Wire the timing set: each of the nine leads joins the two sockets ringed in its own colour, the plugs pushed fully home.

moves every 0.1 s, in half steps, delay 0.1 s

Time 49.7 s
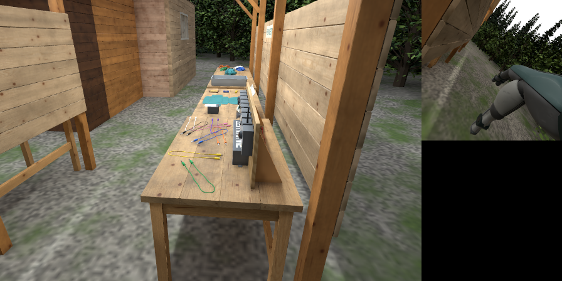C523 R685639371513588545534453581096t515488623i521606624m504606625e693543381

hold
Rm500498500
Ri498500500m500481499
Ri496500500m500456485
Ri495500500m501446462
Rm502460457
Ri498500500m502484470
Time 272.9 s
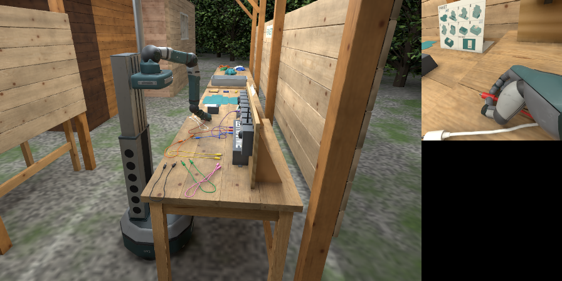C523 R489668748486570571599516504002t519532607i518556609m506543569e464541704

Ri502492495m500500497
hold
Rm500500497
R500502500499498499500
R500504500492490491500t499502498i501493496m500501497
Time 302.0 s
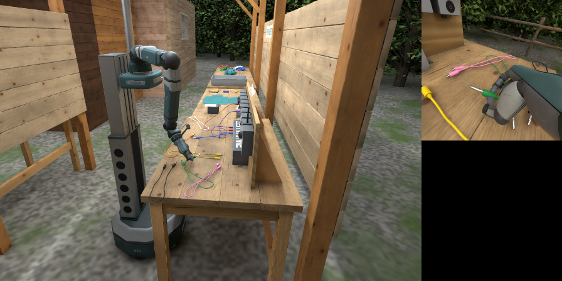C523 R475655558553585506509501400002t518534606i519557607m506545563e449525575

R532456569525502496500t500505497i500494497
R544480595534504495500t500504498i500495497
R549496608537504498500t501505498i501494497
R552502613537502501500t501507497i501493496
R554502614536502505500t501508496i502492495
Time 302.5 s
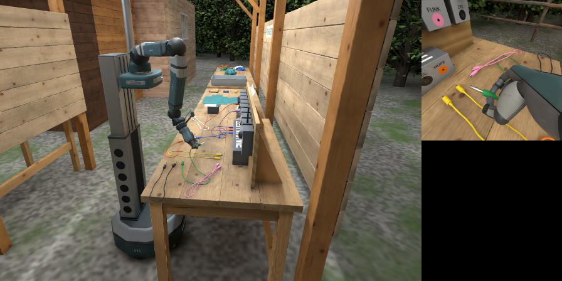C523 R484649579555580524507525403002t518534606i518557608m506545563e460514589

R554502614534504506500t501509495i502491495
R554502614532504509500t501510495i502490495
R552502616531504514500
R554500617529504515500t501511495i501489495
R554500617525506517500
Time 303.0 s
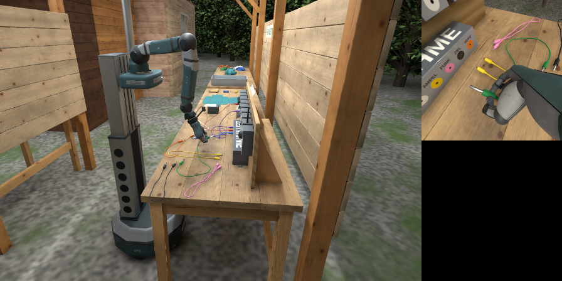C523 R497650608550574545500552414002t518534606i519557607m506545563e471509612

R554502614522508517500
R552502610518508519500
R550506600515508519500
R548518572509506514500
R546532541505502510500
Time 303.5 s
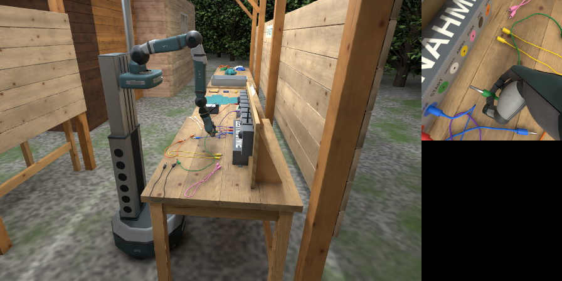C523 R511652636542573554484564425002t517534606i518557608m506545563e476509633

R542538516
R536536502t502510495i502490494
R521524500t501507497i501494496m500501499
R508510499t501505498i501495497
hold
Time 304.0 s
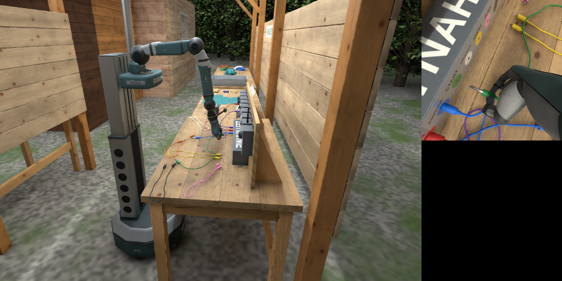C523 R518659639540574554483564425002t518534606i518557608m506545562e477517635

hold
hold
hold
R499498499
hold
hold
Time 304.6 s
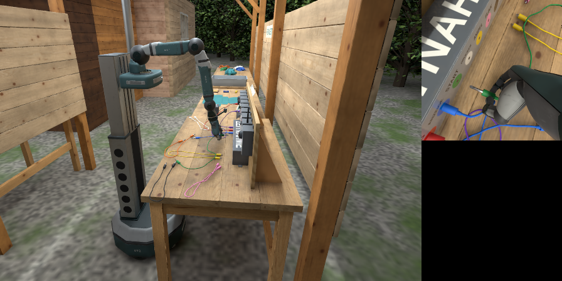C523 R518659638541573554483564425003t518534607i518557608m506546562e477517634

hold
R513504498500498503500
R527508497500496506500
R532510497499496507500
R530510497500496506500
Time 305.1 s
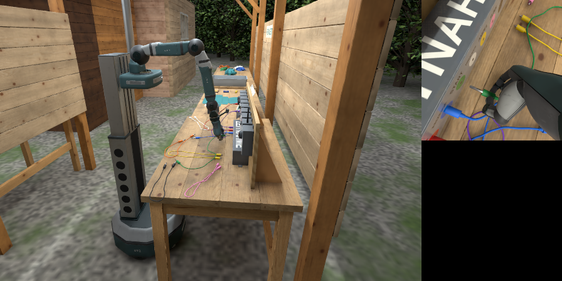C523 R522661638537575555482564425003t518534607i518557608m506546562e478519634

R523506499500496503500
R517502499
R510496498500500500500
R505492497
R504488496t501506497
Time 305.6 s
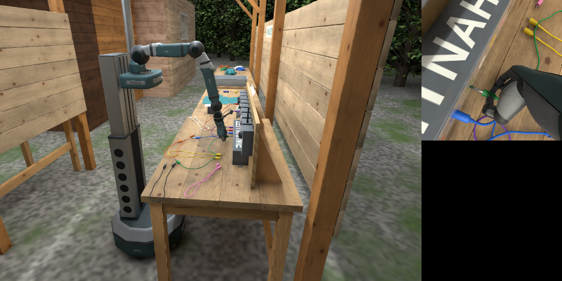C523 R525660637535575555483563425003t518534607i518557608m506546562e478520634

R504490496t501507497i501493497
R505498497t501508496i501492496
R504504498t501505498i501495498
R506506500
R507502501
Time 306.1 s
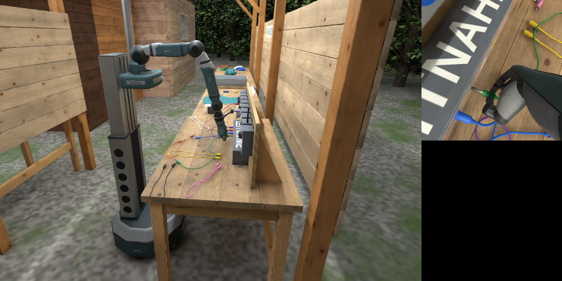C523 R527660637536575555483563425003t518533607i518557608m506546562e478520634

Ri501495497
hold
hold
hold
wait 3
R500500500500496497500t501509495i501492496m500499501
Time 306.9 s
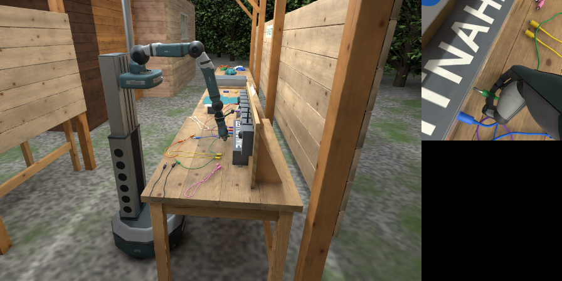C523 R527660637536575555483563425003t518533607i519557608m506546562e478521634

R501500501497488492500t501512493i502489494
R504498501497486489500
R507498501t501513494
R510496501500496497500t501512494i502489494
R513498501t501514493i503486492
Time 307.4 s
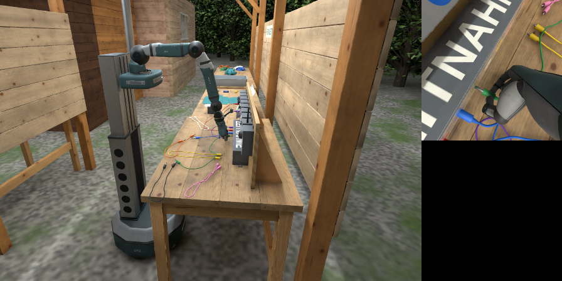C523 R528660637535575556492562422001t518535606i518557608m506545563e478521634

R516498500t502517491i504484490
R517498499t502519489i504482488
R517498499t502521487i504480486
R517498499t503524484i506477483
R520496499
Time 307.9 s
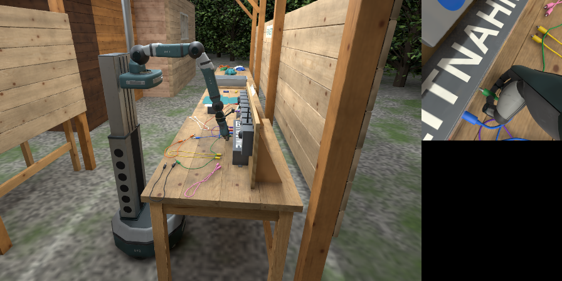C523 R530660637535575556492562422000t518536606i518557608m506545563e478522634

R523496499
R525496498
R524496500
R521494500
R520496499
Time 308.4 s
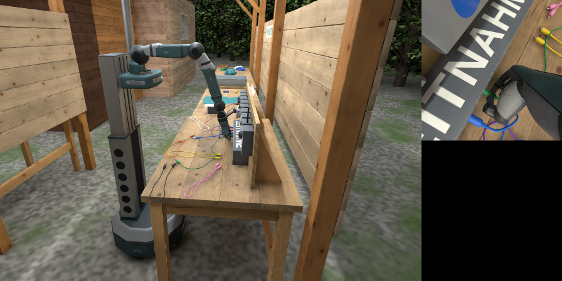C523 R533660637535575556492562422000t518536606i518557608m506545563e478523634

R521496497500500497500
R524496497
R525496498
R525496498
hold
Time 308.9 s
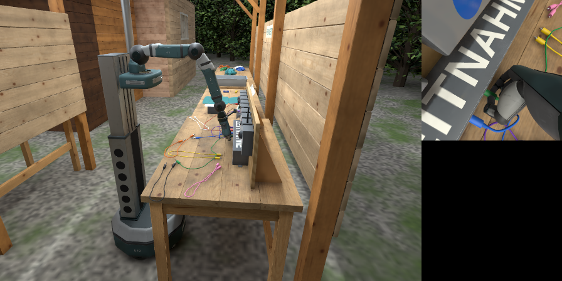C523 R534660637535575556492563422000t516536606i518557608m506545563e478523634

hold
R517496499t505522486i505478484m500501499
R510498501t504518489i504481487
R503500500t504516491i504483489
R497500500t503512494i503487493
Rt500504498i501495498
Rt499499500i500501500
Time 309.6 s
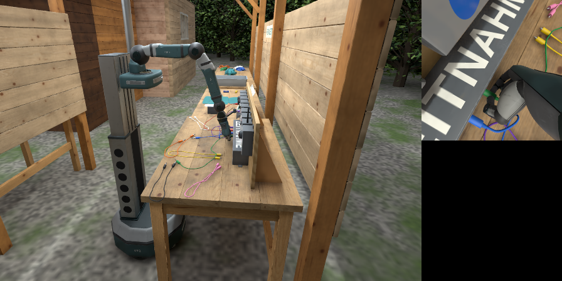C523 R533660637536574556492562422002t517535606i518557608m506546562e478523634

Rt499498500i500503500
Rt499496499i499505499
R500502500t500494501i499507499m500499505
Rt501495500i499505499m500498507
Rt502499500i500502500m500498507
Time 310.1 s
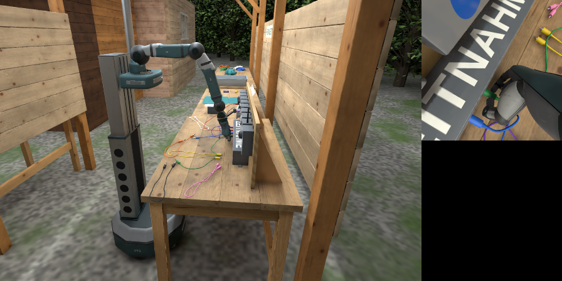C523 R533660637536574556492562422011t516528607i517565607m506544567e478523634

Rt501501500m500500506
Ri500499500m500500505
hold
hold
R481490494500502500500
